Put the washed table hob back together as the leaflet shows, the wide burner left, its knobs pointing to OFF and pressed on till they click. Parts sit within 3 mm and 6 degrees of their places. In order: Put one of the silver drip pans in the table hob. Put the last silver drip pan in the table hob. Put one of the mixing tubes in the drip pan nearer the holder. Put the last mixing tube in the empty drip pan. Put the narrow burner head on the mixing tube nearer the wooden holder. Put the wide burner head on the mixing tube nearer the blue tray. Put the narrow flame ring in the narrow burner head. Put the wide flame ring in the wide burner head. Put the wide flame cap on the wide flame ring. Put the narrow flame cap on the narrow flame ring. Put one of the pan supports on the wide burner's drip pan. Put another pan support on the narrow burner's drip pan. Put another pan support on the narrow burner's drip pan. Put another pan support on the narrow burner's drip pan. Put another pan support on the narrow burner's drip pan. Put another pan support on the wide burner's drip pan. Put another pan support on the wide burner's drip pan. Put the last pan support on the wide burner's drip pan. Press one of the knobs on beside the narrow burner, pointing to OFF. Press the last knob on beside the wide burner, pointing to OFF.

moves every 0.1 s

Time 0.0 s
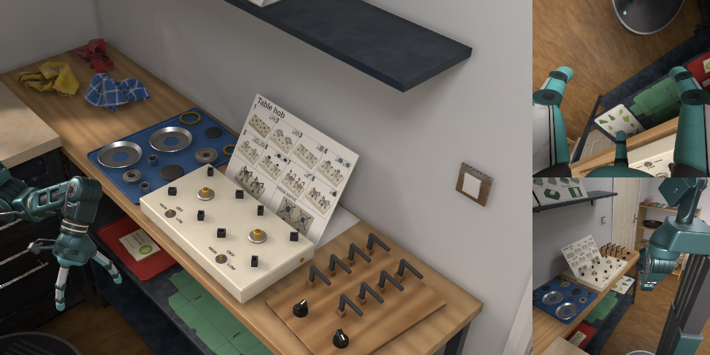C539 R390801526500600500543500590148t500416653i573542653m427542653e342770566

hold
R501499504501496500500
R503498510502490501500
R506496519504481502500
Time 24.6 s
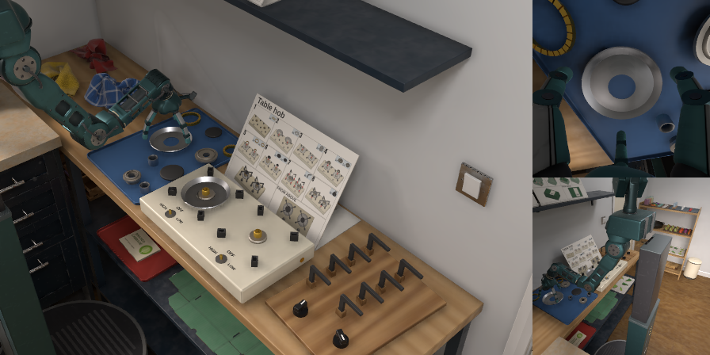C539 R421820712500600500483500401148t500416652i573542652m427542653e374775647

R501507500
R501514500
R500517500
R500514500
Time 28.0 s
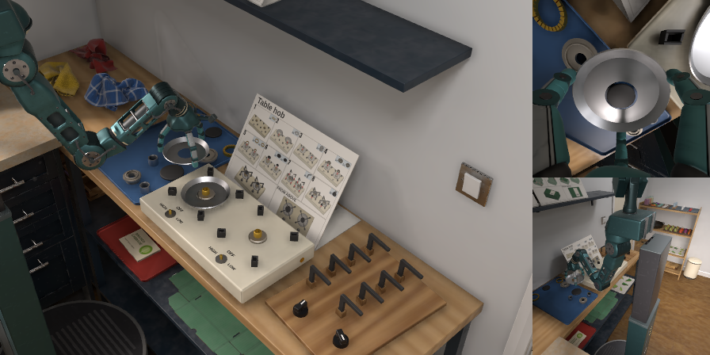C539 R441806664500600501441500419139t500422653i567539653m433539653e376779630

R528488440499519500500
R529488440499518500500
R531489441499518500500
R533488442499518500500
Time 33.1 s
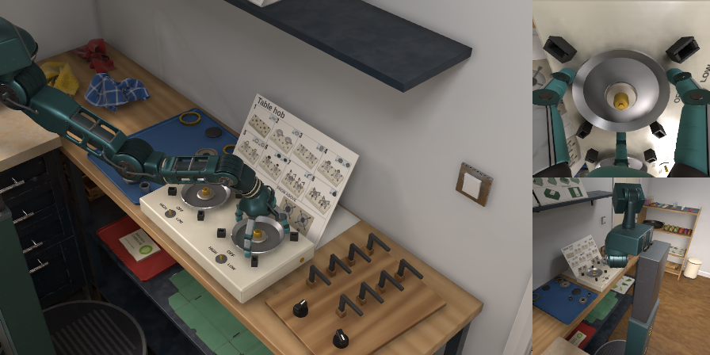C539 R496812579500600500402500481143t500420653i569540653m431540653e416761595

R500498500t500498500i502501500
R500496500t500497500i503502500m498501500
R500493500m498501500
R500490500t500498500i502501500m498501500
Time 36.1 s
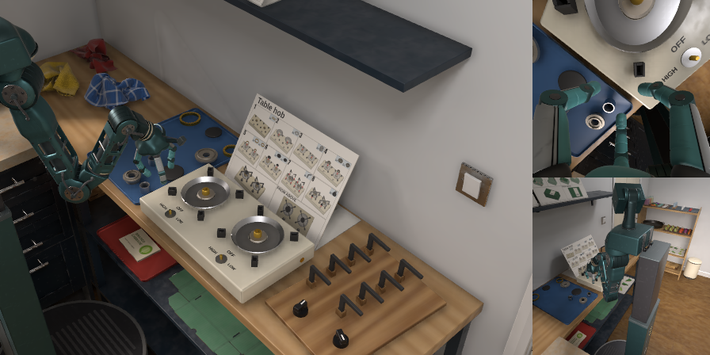C539 R421804637510599502439508421061t500458652i532519652m468519652e365801618

R463523530499481505500t500501500i501500500m499500500
R474527522499486506500t500502500
R483527515499490506500
R491523508499495505500
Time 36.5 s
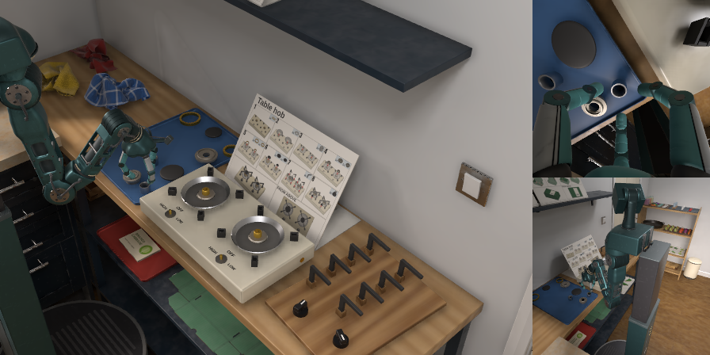C539 R409815646503600500457502410058t500462652i532519652m468519652e353802619

R497517503
R500509500500500501500
hold
hold
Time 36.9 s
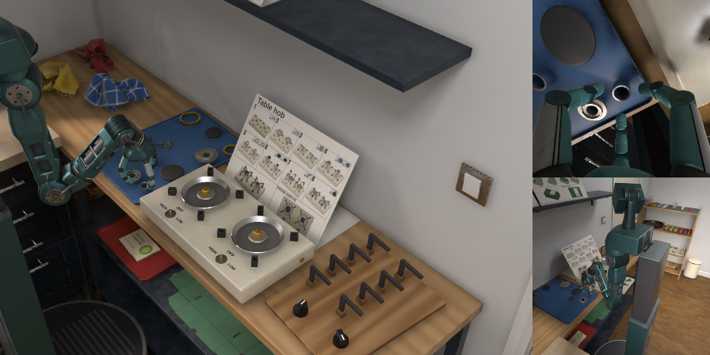C539 R408819647500600500459500409059t500462652i533519652m467519652e351802618

hold
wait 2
R500503500500505500500t500504500i496498500m504498500
R500508500500509500500
R500513500t500504500
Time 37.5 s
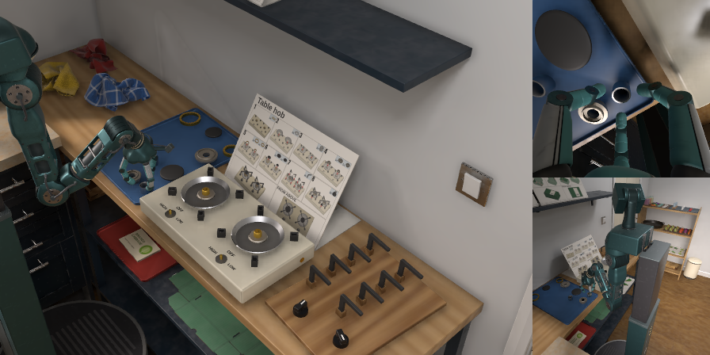C539 R408821647500600500452500413052t500465652i530517652m470517652e349803618

R500516500500502500500t500504500i496498500m504498500
R500514500t500504500i496498500m504498500
R500510500t500504500m504498500
R500505500t500504500i496498500m504498500
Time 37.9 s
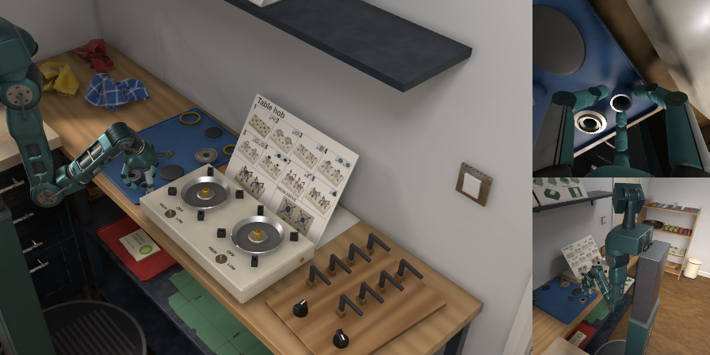C539 R408827647500600500451500413043t500470652i526515652m474515652e345803617

Rt500504500i497498500m504498500
Rt500504500i497498500m504498500
Rt500504500i497498500m504498500
Rt500504500i497498500m504498500
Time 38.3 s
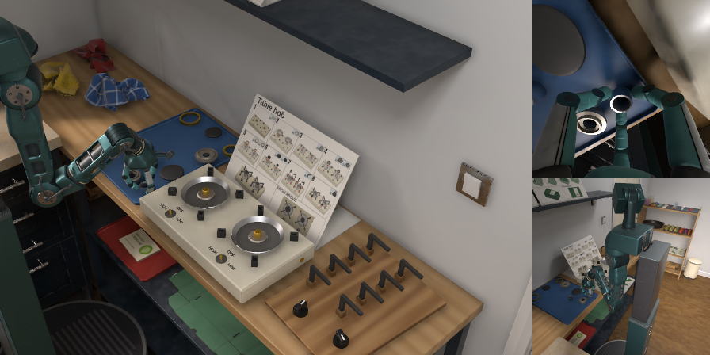C539 R408827647500600500451500413034t500475652i523513652m478512652e345803617

Rt500504500i497498500m504498500
Rt500504500i497498500m504498500
Rt500499500i497498500m499500500
Rt500502499i498499499m503498499
Rt500505497i494496497m507496496
Rt500508497i492496496m510494495
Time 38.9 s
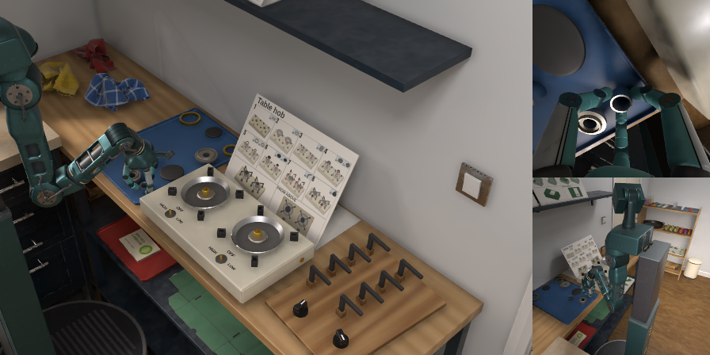C539 R408827647500600500451500413030t500477652i520512652m480512652e345803617

Rm509495496
hold
hold
R501488499500501499500
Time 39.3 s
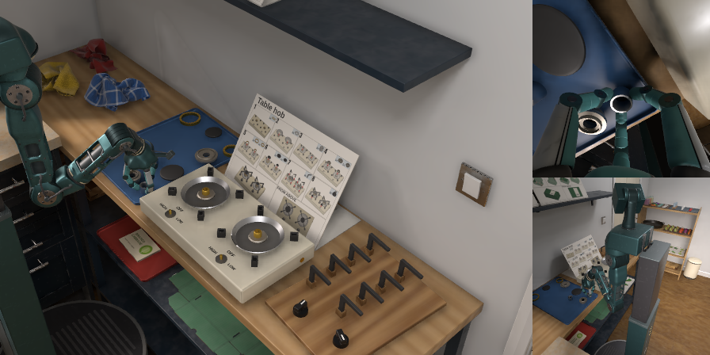C539 R408827647500600500451500413028t500478652i520511652m481511652e345803617

R503474498501502498500
R510460493502505497500
R517453486502509496500
R530455476502514494500t500508497i491495496m510494496
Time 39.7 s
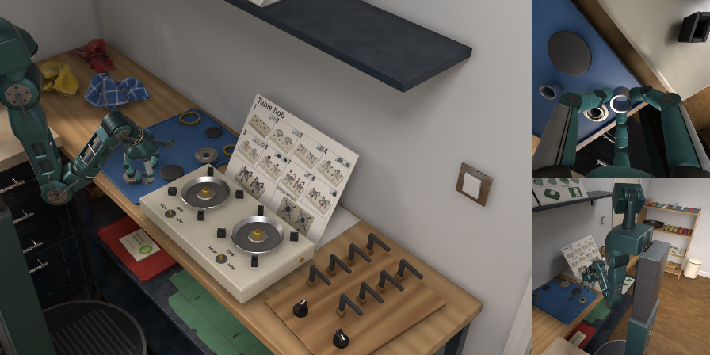C539 R411815645504600502447503415028t500478652i520511652m481511652e354802619

R540462468502517494500i490494495m511493495
R547472463501518496500t500509497i489494495m512493495
R550480461500518499500
R551488460499517503500
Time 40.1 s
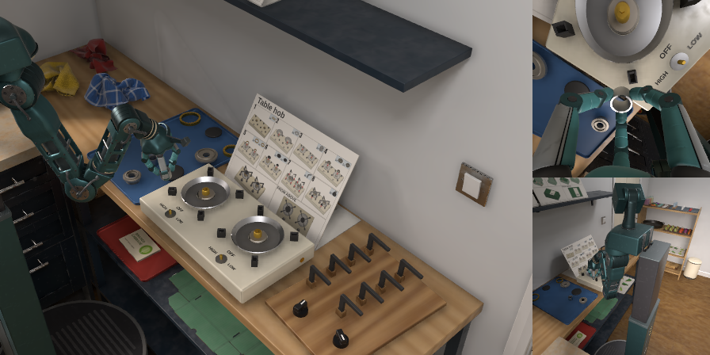C539 R431800630511599503427510433028t500478652i520511651m481511652e374798617

R552492460499516505500
R551496461499514505500
R550499462499513505500
R550500462499512504500
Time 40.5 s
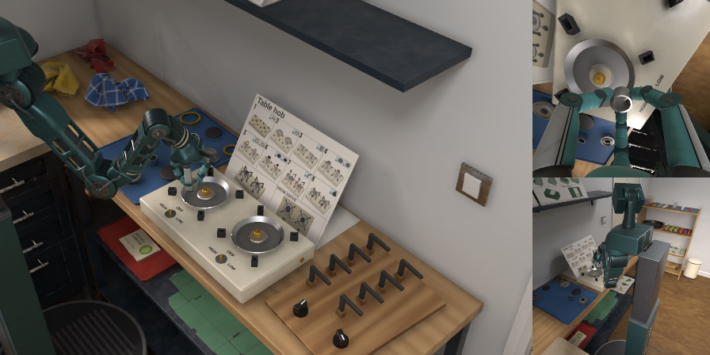C539 R452798614503600500414503450028t500478652i520511651m481511652e391789611

R549500462500510502500
R548500463500509501500
R547501464499508500500
R546501465499508499500
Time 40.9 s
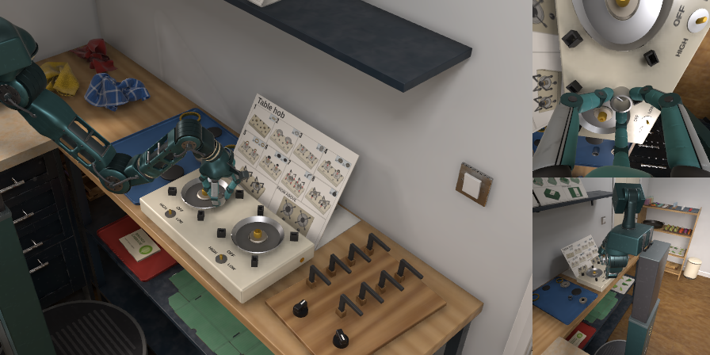C539 R472798598499600501408499462028t500478652i520511651m481511652e404778603

R545502466499507499500
R541503469500506499500
R537504472499504498500
R530504478499503498500
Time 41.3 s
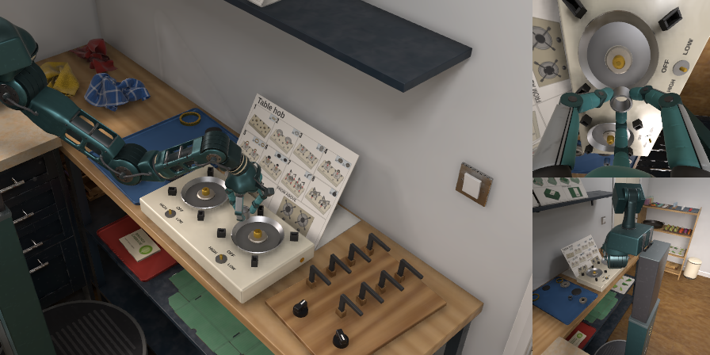C539 R489799585499600501404499470028t500478652i520511651m481511652e414765597

R523504483499502499500
R515507490500502499500
R509509495
hold
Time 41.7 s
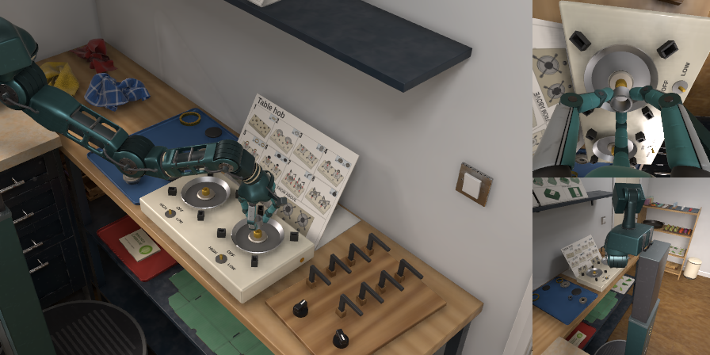C539 R496801579499600501404500473028t500478652i520511651m481511652e418757594

R501502500
hold
hold
hold
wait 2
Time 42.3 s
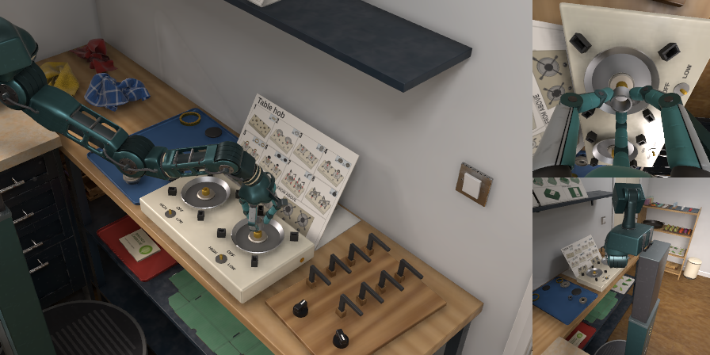C539 R496802579500600500404500473028t500478652i520511651m481511652e418758594

R500504500
R500510500
R500515500
R500517500500500499500
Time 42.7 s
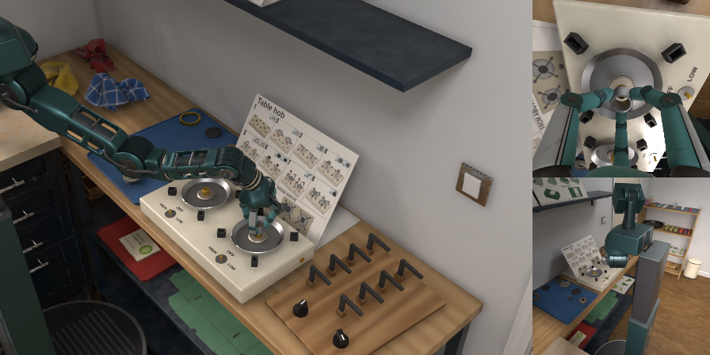C539 R496806579500600500404500473028t500478652i520511651m481511652e417758594

R500514500
R500510500
R500504500
hold
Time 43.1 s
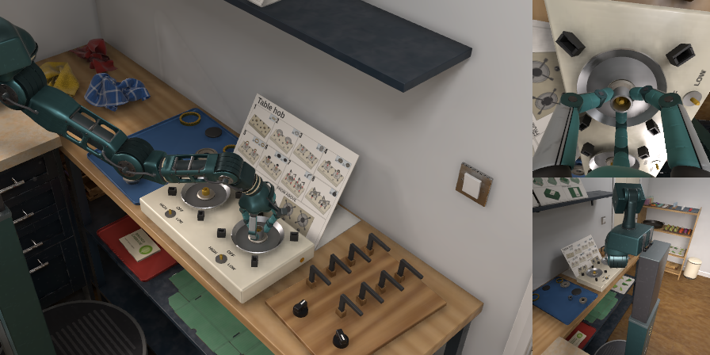C539 R496810579501600500404501473028t500478652i520511651m481511652e417760594

hold
Rt500507497i492495497m509494496
Rt500502499i497498499m503498499
R500499500t500499500i501500500m499500500
Rt500499500i501501500m499501500
R500499500t500498500i502501500m498501500
R500496501t500498500i502501500m498501500
R498488503t500494500i505503500m495503500
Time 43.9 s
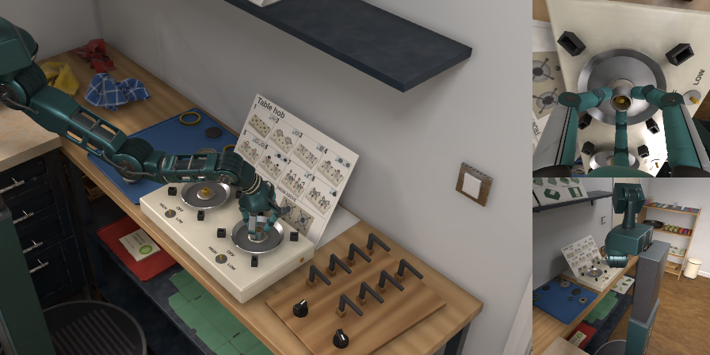C539 R496809579501600500404501473033t500475652i522513652m479512652e417760594

R495481506500499500500t500489500i510506500m490506500
R487482515500497501500t500488500i510506500m490506500
R479486525500496501500
R472490535500495500500
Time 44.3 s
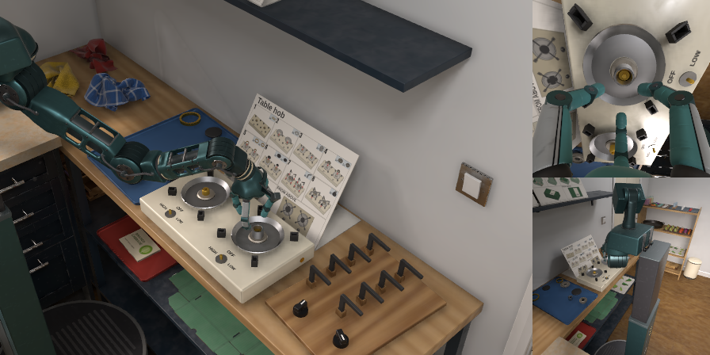C539 R490801587501600500405501469057t500463652i532519652m468518653e414765597

R467492541500493500500
R463495545500492501500
R461497547500491501500
R459499549500490501500
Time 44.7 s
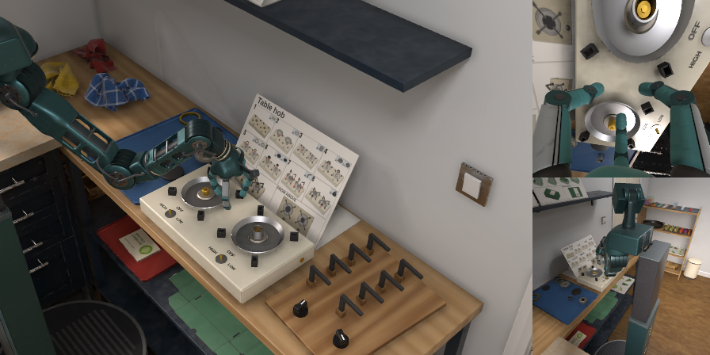C539 R477799603502600500408501460059t500462652i533519652m468519653e405778606

R458499551501489501500
R457500553501488502500
R456500554500487502500
R456501554500485501500
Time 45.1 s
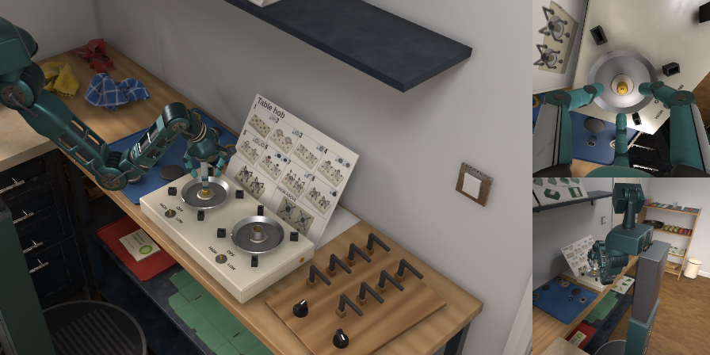C539 R459799624501600500416501445059t500462652i533519652m468519653e396787616

R456501554500484500500
R456501554501483500500
R455501554501482500500
R456502553501481500500
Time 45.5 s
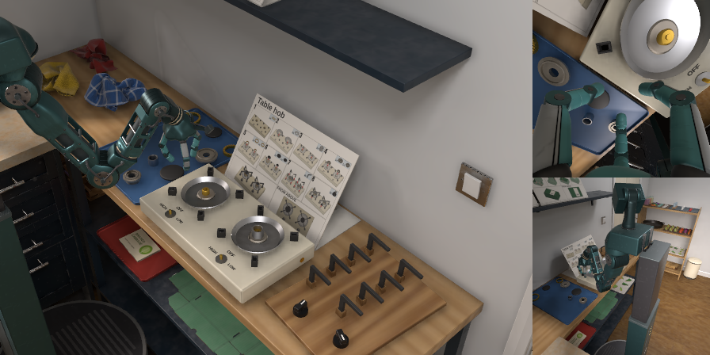C539 R438799649503600500434502425059t500462652i533519652m468519653e385792625

R457504553500480501500
R458508552500480501500
R459512551500480501500
R461518548501481502500
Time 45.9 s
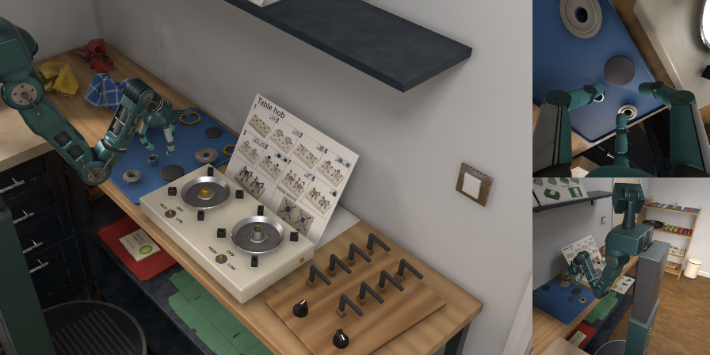C539 R423802667502600500455501411059t500462652i533519652m468519653e376796632

R465524543500482502500
R473529532500486501500
R482531522500491501500
R491528511501496501500
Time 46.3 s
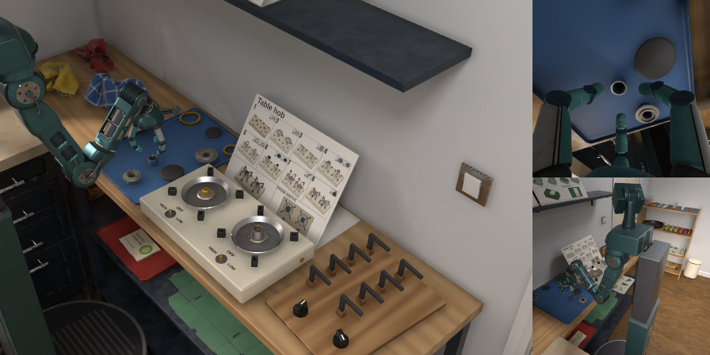C539 R410815682500600499475499403059t500462652i533519652m468519653e367798633

R497521504
R500511501
R500504500
R500501500500499500500
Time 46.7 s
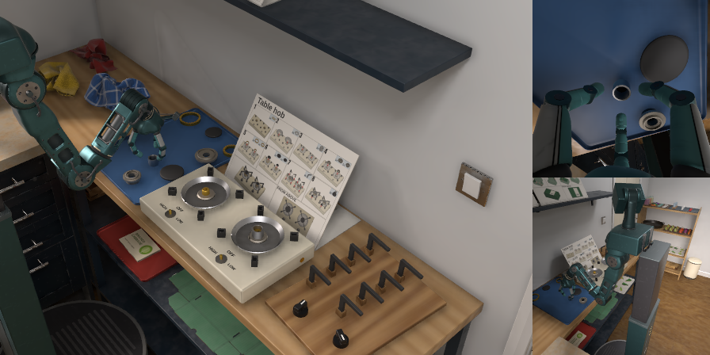C539 R410819682500600500475500403059t500462652i533519652m468519653e364799631

hold
R501500500500500500500
hold
R500499500
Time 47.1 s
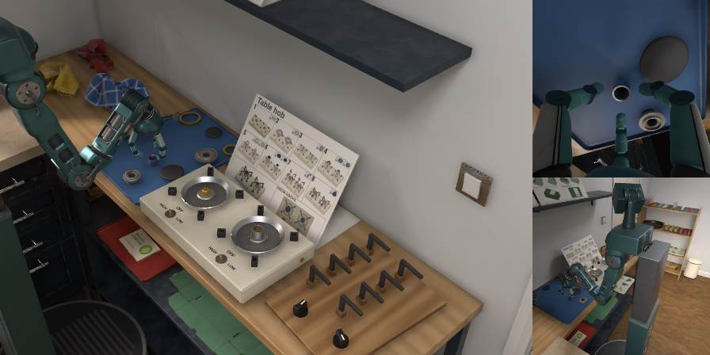C539 R410819682500600500475500403059t500462652i533519652m468519653e364799631

hold
R500503500t500505500i496498500m504497500
R501510500
R501515500
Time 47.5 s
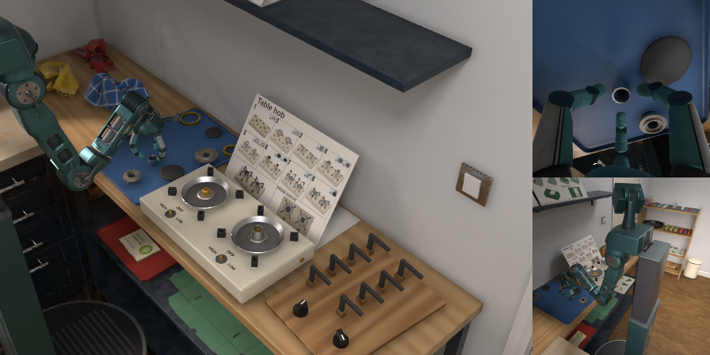C539 R411822682500600500475500403051t500466652i530517652m471517653e363800631

R500515500t500505500i496498500m504497500
R499512499t500505500m504497500
R500509500i497498500m504497500
R500505500t500505500i497498500m504497500
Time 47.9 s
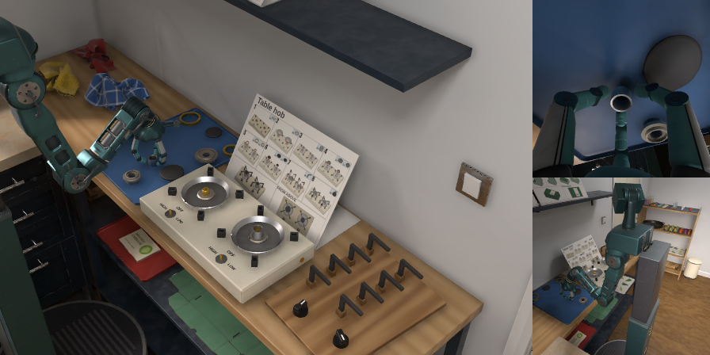C539 R410826682500600500475500403042t500471652i527515652m475514653e361800629

R500502500t500505500i497498500m504497500
Ri497498500m504497500
Rt500505500i497498500m504497500
R500500500t500505500i497498500m505497500
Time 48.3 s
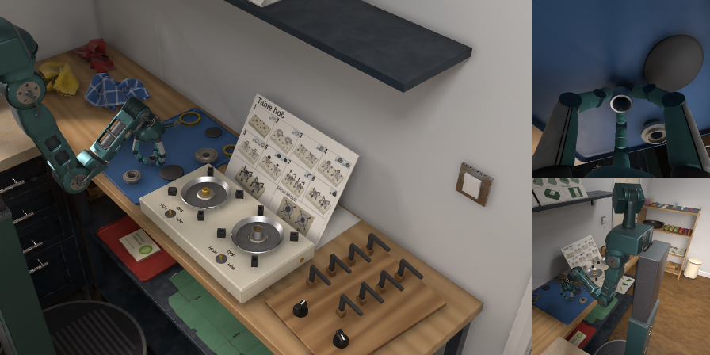C539 R410827682500600500475500403033t500477652i523513652m479512653e361800629

Ri497498501m501500500
Rt500499500i497498501
Ri496498500
Rt500504498i496498498m507496497
Rt500509497i492496496m511494496
